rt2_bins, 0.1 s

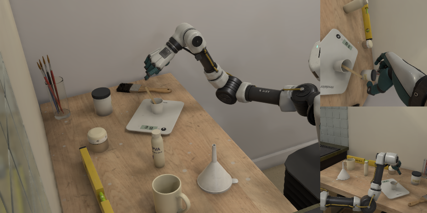R 556 -565 179, 42 -43 -80, 81 58 11, 39, tips 14 10 116, 15 84 117, 6 44 74, -10 40 66, -21 39 60. Camera 1012 818 920, -28 -81 -52, -92 37 -8

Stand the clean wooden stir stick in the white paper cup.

0 127 128 133 128 128 128 150 128 128 128 128 128 128 128 128 128 128 128 128 128 128 128
